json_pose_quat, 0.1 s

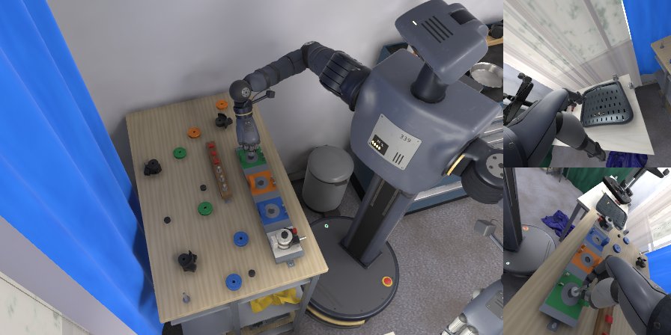R 238 -416 91, -5 -11 -99, 41 91 -12, 0, tips 15 38 124, 16 57 125, 6 44 65, -10 42 58, -22 41 52. L 379 361 400, 0 0 -100, -100 0 0, 96, tips 15 12 123, 21 -106 124, 4 -106 125, -13 -107 122, -28 -104 102. Base. Camera 809 235 1199, -38 -43 -82, -75 66 0
{"right": {"position": [0.238, -0.416, 0.091], "rotation": [0.013, -0.209, -0.976, 0.060], "gripper": 0.000, "thumb": [0.015, 0.038, 0.124], "index": [0.016, 0.057, 0.125], "middle": [0.006, 0.044, 0.065], "ring": [-0.010, 0.042, 0.058], "little": [-0.022, 0.041, 0.052]}, "left": {"position": [0.379, 0.361, 0.400], "rotation": [0.000, 0.707, -0.707, 0.000], "gripper": 0.096, "thumb": [0.015, 0.012, 0.123], "index": [0.021, -0.106, 0.124], "middle": [0.004, -0.106, 0.125], "ring": [-0.013, -0.107, 0.122], "little": [-0.028, -0.104, 0.102]}, "base": [0.000, 0.000, 0.000]}

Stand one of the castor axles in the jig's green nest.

{"right": {"position": [0.238, -0.416, 0.087], "rotation": [0.014, -0.210, -0.976, 0.059], "gripper": 0.001, "thumb": [0.016, 0.044, 0.122], "index": [0.017, 0.051, 0.123], "ring": [-0.010, 0.041, 0.058], "little": [-0.021, 0.041, 0.053]}, "left": {"position": [0.380, 0.360, 0.400]}}
